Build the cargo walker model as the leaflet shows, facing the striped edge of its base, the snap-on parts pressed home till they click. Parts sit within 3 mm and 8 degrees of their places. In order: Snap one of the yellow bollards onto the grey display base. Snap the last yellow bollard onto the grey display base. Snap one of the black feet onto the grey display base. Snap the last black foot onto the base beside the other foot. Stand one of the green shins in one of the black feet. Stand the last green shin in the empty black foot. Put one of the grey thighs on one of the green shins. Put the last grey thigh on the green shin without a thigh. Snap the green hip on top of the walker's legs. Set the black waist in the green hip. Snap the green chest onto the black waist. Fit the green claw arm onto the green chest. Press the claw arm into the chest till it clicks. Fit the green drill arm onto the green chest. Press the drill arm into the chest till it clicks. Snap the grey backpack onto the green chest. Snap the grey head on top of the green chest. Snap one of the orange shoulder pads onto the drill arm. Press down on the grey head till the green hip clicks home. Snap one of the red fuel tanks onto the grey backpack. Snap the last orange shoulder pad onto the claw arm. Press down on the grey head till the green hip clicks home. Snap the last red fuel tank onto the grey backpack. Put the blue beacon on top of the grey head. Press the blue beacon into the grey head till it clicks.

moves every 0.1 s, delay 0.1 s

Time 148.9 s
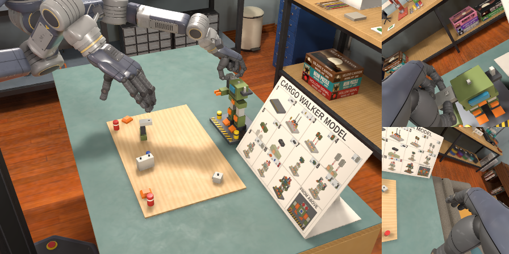C535 R461626452500600500597500476096t515488623i521606624m504606625r487607622l472604602e397622501 L534683575507599486408501461010t518471607i518437608m506455562r490458556l478458551e430624596

Lt500497499i500504499
Lt500501500i500499500r500501500
Lt500502500i500498500r500501500
Lt500504500i500496500
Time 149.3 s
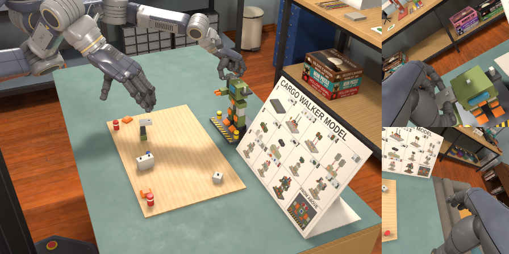C535 R461626452500600500597500476096t515488623i521606624m504606625r487607622l472604602e397622501 L534683575507599486408501461012t518472607i518435608m506455562r490458556l478458551e430624596

Lt500505500i500496500
L498499499t499505500i499495500m500501505r500500503l500502504
Lt499502499m500501506r500501503l500501503
Lm500499507r500501507l501502506
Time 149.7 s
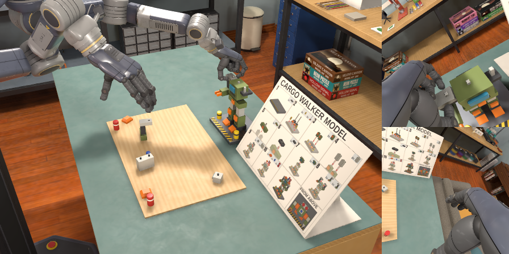C535 R461626452500600500597500476096t515488623i521606624m504606625r487607622l472604602e397622501 L534683575507599486408501461019t517478607i517430608m506456566r490459559l478459553e430624596

Li500500499m500500506l500501502
Lt500499500m500500505l500500502
L499495498m500501504r500500502l500500502
L499490497r500500502
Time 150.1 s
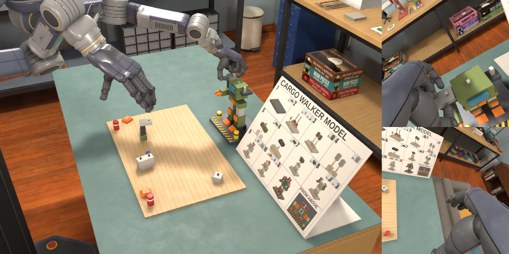C535 R461626452500600500597500476096t515488623i521606624m504606625r487607622l472604602e397622501 L534682575507599486408501461019t517477606i517430608m506456573r490460564l478460556e430624596

L499490495r500500502
L500493494l500500502
hold
L499498498l501500501
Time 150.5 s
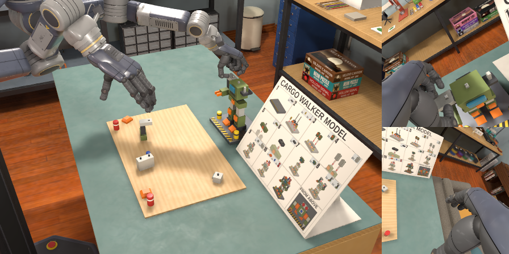C535 R461626452500600500597500476096t515488623i521606624m504606625r487607622l472604602e397622501 L534679573507599486408501461018t517476606i517430607m506456574r490460566l478460559e431623595

Ll501501501
L498499499
Lt500496500i500504500
Lt500489500i501511500
Lt500498499i500502499l500500499
Lt501500500i500502500
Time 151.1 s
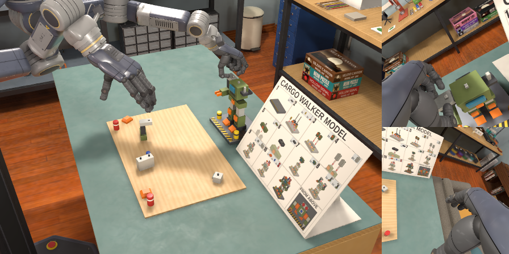C535 R461626452500600500597500476096t515488623i521606624m504606625r487607622l472604602e397622501 L534679573507599486408501461009t517470606i518436608m506456574r490460566l479461560e431623595

Lt501496500i501504500
Lt500502500i500504500
Lt500499500i500502500
Lt500497500i500502500l500500501
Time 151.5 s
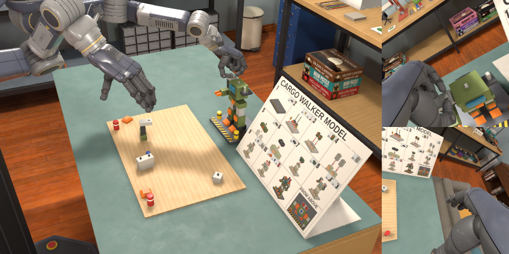C535 R461626452500600500597500476096t515488623i521606624m504606625r487607622l472604602e397622501 L534679573507599486408501461007t517470606i518439608m506456574r490460566l479461559e431623595

Lt500496500
Lt500496500
Lt500499499i500502499l500500499
L499502498t501497498i501504498m500500498r500500498l500500498
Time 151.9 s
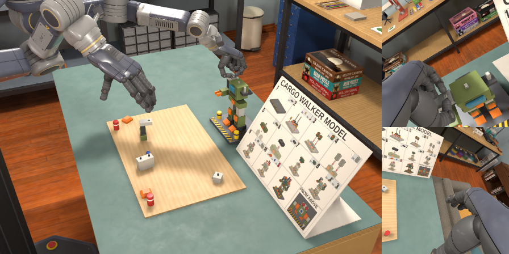C535 R461626452500600500597500476096t515488623i521606624m504606625r487607622l472604602e397622501 L534679573507599486408501461003t517467606i518440608m506456574r490460566l479461560e431623595

L499504497t500501500i500501500m500500501r499500500l501500500
L499505497t500499499i500502499m500500499r500500499l501500499
L499506497t499500501i499498501m500500501r500500501l500500501
L499508497m500500501
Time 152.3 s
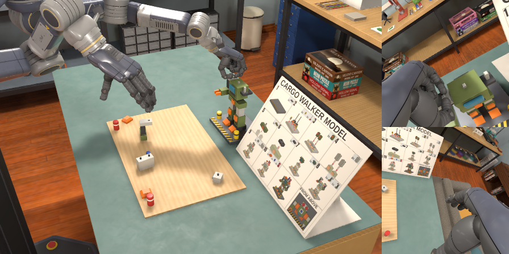C535 R461626452500600500597500476096t515488623i521606624m504606625r487607622l472604602e397622501 L535681573507599486408501461001t518465605i519443606m506457573r490460565l479461559e431624595

L500510496t500500502i499497502r500500501
L501512496i499497503
L501514496t500501503
L501514496t501500502i500498502
